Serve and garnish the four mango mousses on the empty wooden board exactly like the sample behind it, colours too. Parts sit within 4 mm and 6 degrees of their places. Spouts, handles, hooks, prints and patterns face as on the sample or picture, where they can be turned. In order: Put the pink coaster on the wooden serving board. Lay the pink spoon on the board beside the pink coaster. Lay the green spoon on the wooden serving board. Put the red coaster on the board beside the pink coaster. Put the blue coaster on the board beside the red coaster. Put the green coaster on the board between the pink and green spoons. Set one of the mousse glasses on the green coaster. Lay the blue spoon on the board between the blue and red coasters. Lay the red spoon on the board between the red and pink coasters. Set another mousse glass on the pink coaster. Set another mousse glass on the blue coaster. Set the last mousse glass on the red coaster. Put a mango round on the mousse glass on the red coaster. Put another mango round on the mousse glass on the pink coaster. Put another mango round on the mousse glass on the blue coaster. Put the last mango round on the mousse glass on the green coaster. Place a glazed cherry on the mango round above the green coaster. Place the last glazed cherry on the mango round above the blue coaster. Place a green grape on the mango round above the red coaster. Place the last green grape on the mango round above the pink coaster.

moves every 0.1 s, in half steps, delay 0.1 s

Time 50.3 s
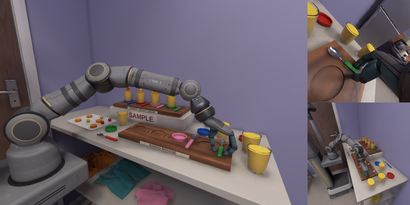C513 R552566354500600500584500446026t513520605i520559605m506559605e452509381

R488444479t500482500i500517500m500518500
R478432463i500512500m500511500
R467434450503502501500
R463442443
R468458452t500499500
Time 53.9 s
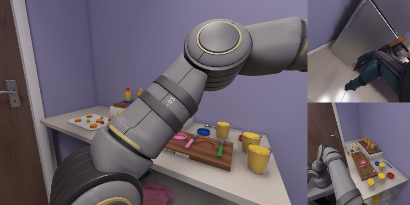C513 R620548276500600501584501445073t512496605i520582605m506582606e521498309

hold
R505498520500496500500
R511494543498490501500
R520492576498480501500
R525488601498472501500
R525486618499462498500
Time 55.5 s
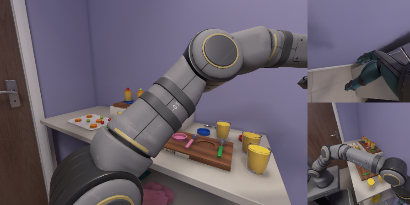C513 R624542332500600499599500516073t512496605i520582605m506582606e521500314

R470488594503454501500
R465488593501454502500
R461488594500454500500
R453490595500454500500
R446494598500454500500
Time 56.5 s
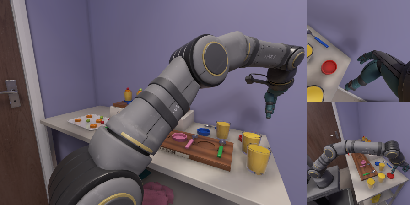C513 R602542376500600500563500577073t512496605i520582605m506582606e518500319

R460604544500486500500e488504521
R478594523500494500500
R490570508
R498538501
R500518500
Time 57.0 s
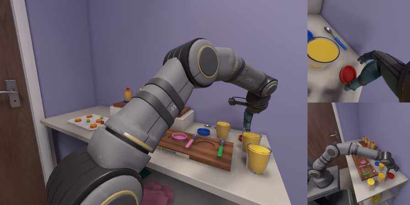C513 R594562385500600500553500585073t512496605i520582605m506582606e516501323

hold
hold
hold
R501506497t500502500i500498500m500498500
R503514497t500503500i500499500m500499499
R505522496t500510501i500495501m500495500
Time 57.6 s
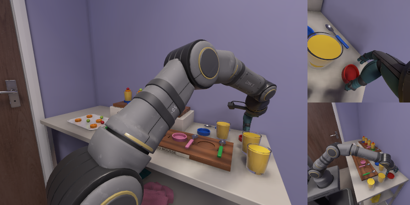C513 R594564385500600500553500585072t512497605i520582606m506582606e516501323

R503526497t500501500i500499500m500499500
R501524497t500507500i500496500m500496500
R502518499t500496499i500501499m500502500
hold
hold
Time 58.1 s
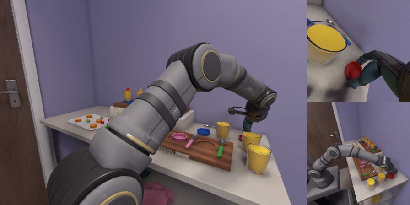C513 R595569385500600500553500585061t513504605i520578606m506578605e518503323

R500500500
hold
hold
Rt500505500i500494500m500495500
hold
Rt500505500i500494500
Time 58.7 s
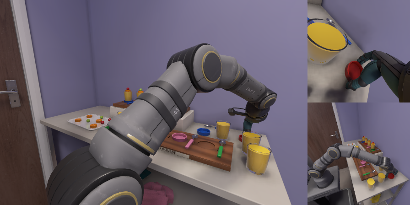C513 R595570385500600500553500585064t512501604i520577605m506578605e518503323

Rt500505500i500496500m500495500
Rm500498500
R500498500t501512500i500493500m500494499
R500494500t501519499i499490500m500492499
R500484500t501516499
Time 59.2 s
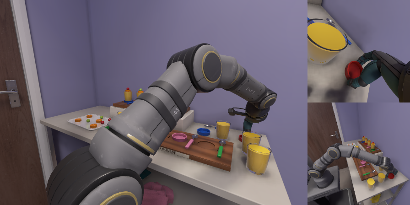C513 R595570385500600500553500585053t513507605i520572605m506573605e518503323

R497456499t501514499
R496428499t501511499i500493500m500495500
R487398500500498500500t500509500i500494500m500496500
R475384502500496500500t500508500m500497500
R447394506500490500500t500507500i499495500
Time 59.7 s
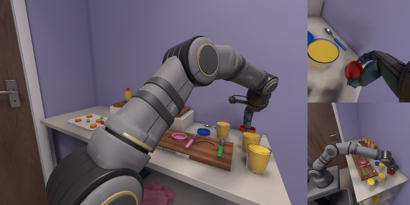C513 R593556385500600500553500585052t513507605i520572605m506572605e516500322

R417420510500486500500m500498500
R390456513500482500500
R376482514500480500500
R367498515498478501500t501508500m500497500
R367502515498476501500i500494500
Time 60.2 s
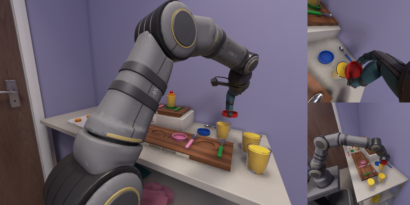C513 R572543387501600501542499591052t512507605i520572605m506572606e503489317

R367502515499476503500m500497499
R367504515501476502500
R367504515501476502500
R368504517500476500500
R368504517498476501500
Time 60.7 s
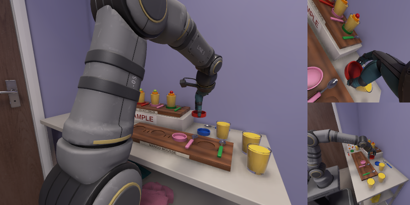C513 R542544391501600501525499597052t513506605i520571605m506572605e490481307

R367508515498476501500
R371518514499478503500
R376532514501480502500
R390554513501484502500
R410570511500488500500
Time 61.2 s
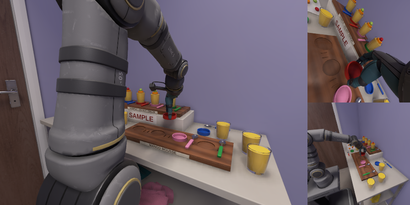C513 R513548394501600500508500600052t513506605i520571605m506572605e482479300

R443572507
R472560504
R492536501
hold
hold
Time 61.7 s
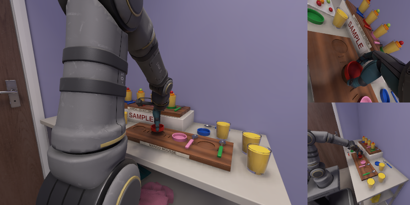C513 R502561395501600500504500600052t513506605i520571605m506572605e481479303

hold
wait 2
R503506501499500503500
R503512501
R503520501
R503520501
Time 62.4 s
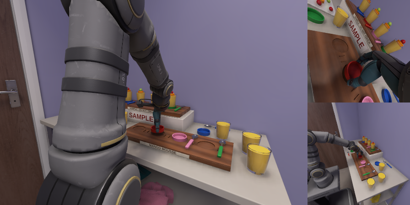C513 R503562396500600500504500600052t513506605i520571605m506572605e482479304

R502518499
R502514499
hold
hold
hold
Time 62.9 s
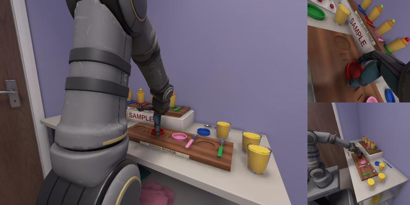C513 R503566395500600500504500600052t513506605i520571605m506572605e483480305

R500500500502500499500t501506500i499496500m500498500
Rt500502500i500499500m500499500
Rt500499500i500501500m500501500
Rt500499500i500501500m500501500
R503498501t500498500i500502500m500502500
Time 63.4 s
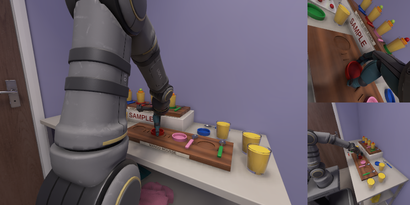C513 R503566396500600500504500600054t513505605i520572605m506573605e483480305

R502494499t500498500i500503500m500503500
R507478495t500494500i500507500m500507500
R515460488t500493500i500508500m500508500
R539448471500504500500t500494500
R563446456500508500500
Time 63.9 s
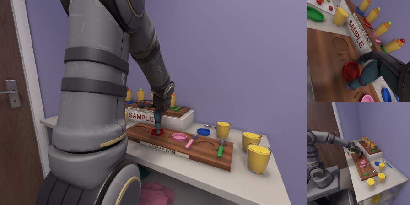C513 R504561394500600500504500600068t512499605i520580606m506580605e482479303

R588456448500516500500
R601472449500524500500
R612488462500530500500
R618500479500536500500
R618508505498538501500
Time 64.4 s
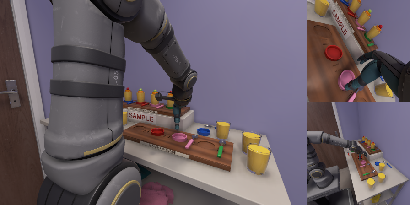C513 R525554384500600501520499598072t512497605i520581606m506582605e481478297

R614516528498540501500
R605520552499536498500
R594522568501532497500
R581526579501526497500
R566530578502522499500
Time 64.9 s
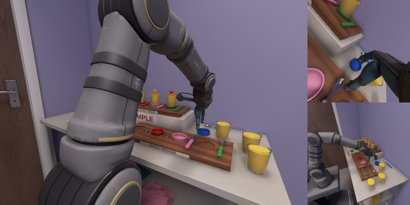C513 R548558393500600500546500589072t512497605i520581606m506582605e491482311

R545534562
R525532542
R512520521
hold
R501502502
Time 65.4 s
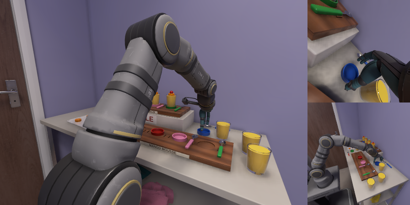C513 R557564404500600501553500585072t512497605i520581606m506582605e498490324

hold
hold
hold
R500506500498500501500t500502500i500499500m500498500
R500514500497502499500t500503500
R500524500t500501500
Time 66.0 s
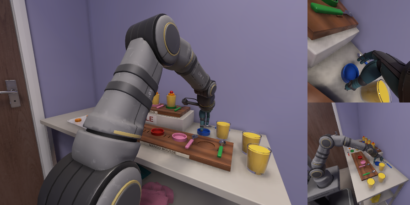C513 R557565404500600500553500585070t513498605i520581606m506581605e498490324

R499526498t500503500i500498500m500497500
R501522497t500499500i500499500m499500500
R502516499m500501500
R500510500i500501500
hold
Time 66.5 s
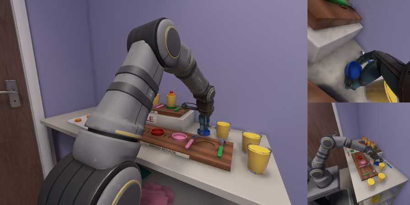C513 R557570404501600500553500585068t513499605i520579606m505580605e498491325

hold
hold
R502500499501500502500t500501500i500498500m500497500
Rt500507500i500496500m500495500
Rt500509500m500495500
Rt500503500i500496500m500495500
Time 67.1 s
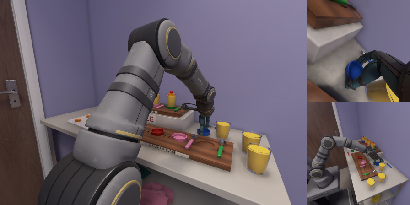C513 R556570404500600500554500584063t513502605i520578606m506577605e499492325

Rt500502500i500496500m500495500
Rt500502500i500496500
R500496500i500496500
R499492498t500498500i500501500m500499500
R496476495t500508500i499496500m500495500
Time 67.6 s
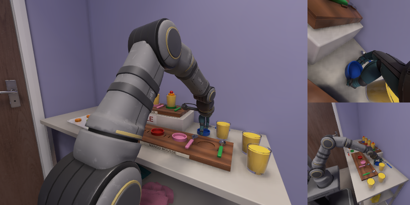C513 R556570404500600500553500585054t513505605i520572606m505573605e499492325

R488458485t501519498i499491499m500490498
R467442467500496500500t502527496i499487499m500487497
R443438448500494500500t501523497i499490499
R422446434500488500500t501519497m500488498
R409458430499486503500t500514499i499493500m500491499
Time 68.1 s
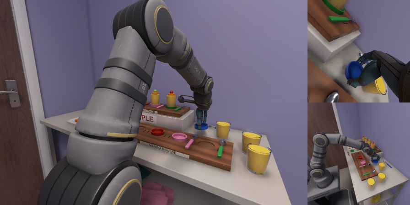C513 R550560397500600500551500586051t513507605i520571605m506571605e494486318

R401472435499480503500t500510499i500495500m500493499
R391482445498476501500t500508500i500497500m500495500
R383492459498474501500t500505500i500498500m500496500
R381496474498472501500t500504500
R377500495499470503500t500504500i500499500m500497500
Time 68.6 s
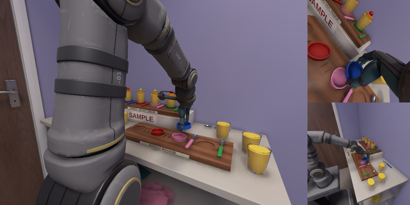C513 R526555385500600500537500593052t513506605i520571605m506571605e482479299

R378500516501470502500
R383502535500470500500
R389502552500472500500t500506500m500496499
R396506566498476501500i500498500
R404510576499480503500
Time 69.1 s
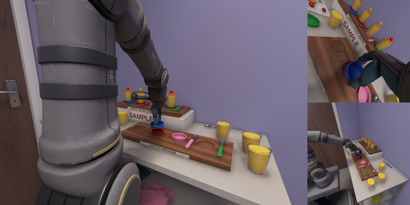C513 R499555391500600500515500599053t513505605i520571605m506571605e478478294

R414516581501482502500
R427520581501486502500
R448524563
R469526543501496502500
R486518520
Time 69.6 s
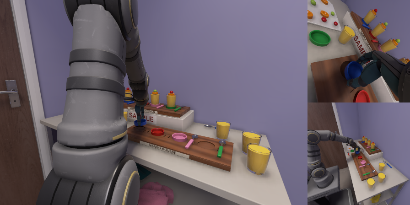C513 R482559407500600499504501600053t513505605i520571605m506571605e480480309

hold
R500502500502500499500
hold
hold
hold
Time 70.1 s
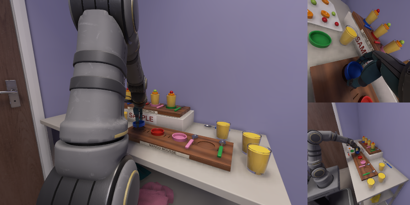C513 R481561409500600500504500600053t513505605i520571605m506571605e480481311

hold
hold
R504498499
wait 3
R501506502
R501514504
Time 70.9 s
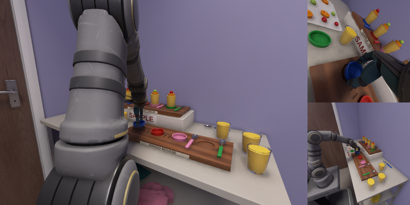C513 R481561409500600500504500600053t513505605i520571605m506571605e480481311

R501520504
R501522504
R501520502
R500514500
R502508499
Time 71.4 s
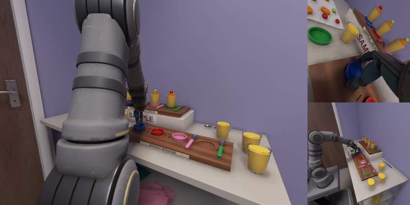C513 R481565409500600500504500600053t513505605i520571605m506571605e480482314

R502502499
hold
hold
R502500499499500498500t500503500i500499500m500498500
Rt500499500i500499500m500499500
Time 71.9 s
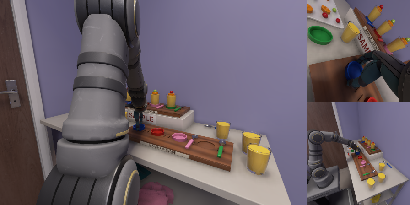C513 R481566409500600500504500600053t513505605i520571605m506571605e480482314

Ri500501500m500501500
Rt500498500i500502500m500502500
R500498500t500498500i500503500m500503500
R500492500t500497500i500504500m500504500
R496474495t500492500i500509500m500511500
